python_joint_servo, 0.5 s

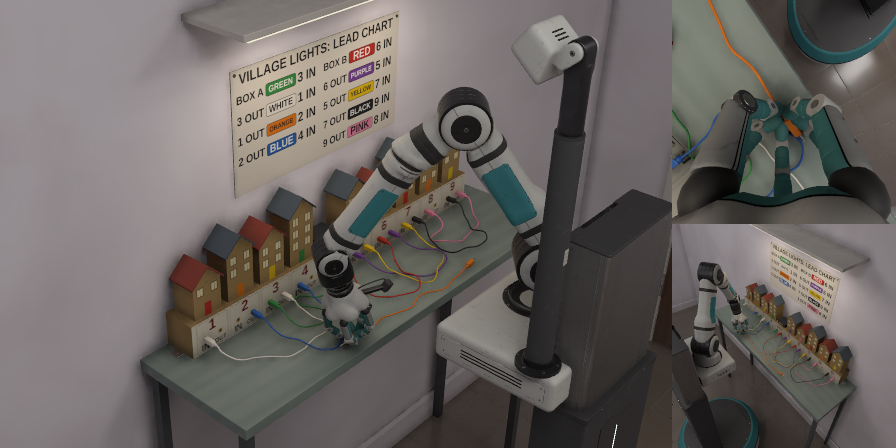R joints -40 25 122 -18 47 -33, 392 203 882, -2 -32 -95, 4 95 -32, 15, tips 0 -15 143, 9 -3 140, 12 10 143, -12 11 143, -10 -3 140. Torso joints 667. Base. Camera -800 1597 2229, 58 -64 -50, -74 -67 1
arm.servo_j([-0.697, 0.432, 2.130, -0.323, 0.829, -0.584])
arm.gripper.move(0.015)
arm.move_thumb(0.000, -0.015, 0.143)
arm.move_index(0.009, -0.003, 0.140)
arm.move_middle(0.012, 0.010, 0.143)
arm.move_ring(-0.012, 0.011, 0.143)
arm.move_little(-0.010, -0.003, 0.140)
torso.move(0.667)
base.move(0.000, 0.000, 0.000)

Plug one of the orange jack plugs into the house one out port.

arm.servo_j([-0.700, 0.418, 2.127, -0.317, 0.844, -0.589])
arm.gripper.move(0.000)
arm.move_thumb(0.000, -0.010, 0.141)
arm.move_index(0.005, -0.002, 0.139)
arm.move_middle(0.003, 0.005, 0.139)
arm.move_ring(-0.003, 0.005, 0.139)
arm.move_little(-0.006, -0.002, 0.139)
